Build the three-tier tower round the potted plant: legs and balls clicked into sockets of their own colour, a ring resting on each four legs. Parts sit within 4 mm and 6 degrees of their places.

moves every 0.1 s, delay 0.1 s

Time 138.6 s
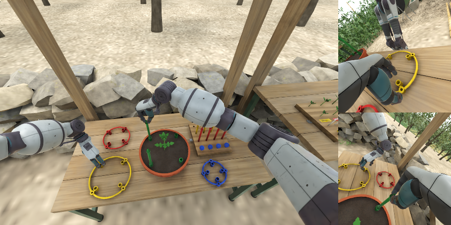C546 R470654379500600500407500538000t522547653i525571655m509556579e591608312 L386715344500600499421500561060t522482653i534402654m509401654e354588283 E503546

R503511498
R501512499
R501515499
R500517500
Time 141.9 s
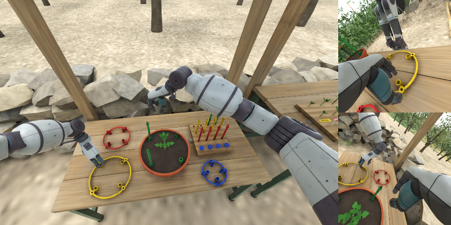C546 R491638387500600501407499538007t521539653i523578655m509554592e606599311 L386715345500600500421500561060t522482653i534402654m509401654e354588283 E503546

R551511523
R550514522
R550518522
R550520522e515498491
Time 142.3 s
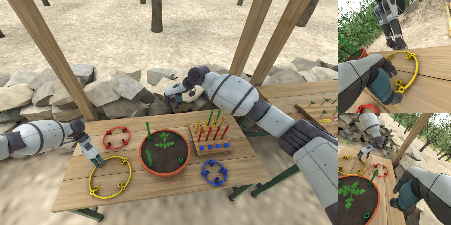C546 R513642396500600500407500538007t521539653i523578655m509554592e614599306 L386715345500600500421500561060t522482653i534402654m509401654e354588283 E503546

R548522521
R548523521
R547525521
R547525521
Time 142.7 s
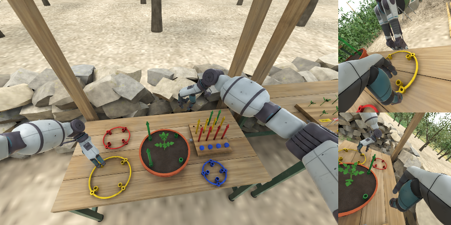C546 R533651405500600500407500538007t521539653i523578655m509554592e617599303 L386715345500600500421500561060t522482653i534402654m509401654e354588283 E503546

R547525521
R548525521
R548524521e498498503
R548523521
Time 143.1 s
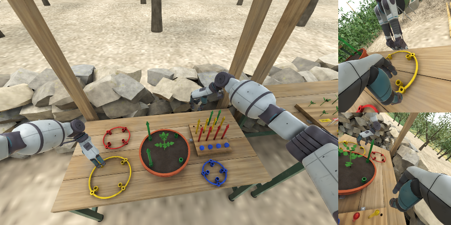C546 R553662414499600500407499538007t521539653i523578655m509554592e616600303 L386715345500600500421500561060t522482653i534402654m509401654e354588283 E503546

R548521521
R547520521
R544519520
R538516518
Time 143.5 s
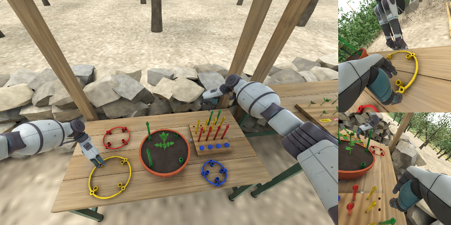C546 R572670422499600500407499538007t521539653i523578655m509554592e611599308 L386714344500600500421500561060t522482653i534402654m509401654e354588283 E503546

R527511513
R517506508
R508503503
hold
